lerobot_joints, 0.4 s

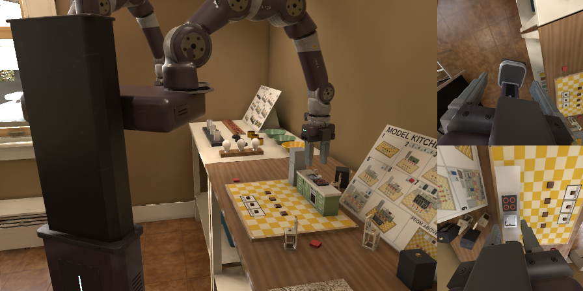R joints 50 48 33 77 0 22 93, 333 -509 153, 0 -1 -100, -61 80 -1, 45. L joints -13 36 20 96 0 28 13, 452 99 256, 0 0 -100, 0 -100 0, 94. Torso joints 911. Base. Camera -684 -540 493, 90 33 -28, 34 -94 -2
{"right_j1.pos": 49.6, "right_j2.pos": 47.7, "right_j3.pos": 32.8, "right_j4.pos": 76.6, "right_j5.pos": 0.1, "right_j6.pos": 22.5, "right_j7.pos": 93.1, "right_grip.pos": 48, "left_j1.pos": -12.9, "left_j2.pos": 35.7, "left_j3.pos": 20.3, "left_j4.pos": 96.2, "left_j5.pos": -0.1, "left_j6.pos": 27.8, "left_j7.pos": 13.0, "left_grip.pos": 100, "t1.pos": 910.7, "forward.pos": 0.0, "left.pos": 0.0, "turn_left.pos": 0.0}

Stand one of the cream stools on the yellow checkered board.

{"right_j1.pos": 55.0, "right_j2.pos": 47.3, "right_j3.pos": 32.6, "right_j4.pos": 76.9, "right_j5.pos": -0.1, "right_j6.pos": 22.9, "right_j7.pos": 57.8, "right_grip.pos": 48, "left_j1.pos": -12.9, "left_j2.pos": 35.6, "left_j3.pos": 20.3, "left_j4.pos": 96.2, "left_j5.pos": -0.1, "left_j6.pos": 27.8, "left_j7.pos": 12.9, "left_grip.pos": 100, "t1.pos": 910.7, "forward.pos": 0.0, "left.pos": 0.0, "turn_left.pos": 0.0}
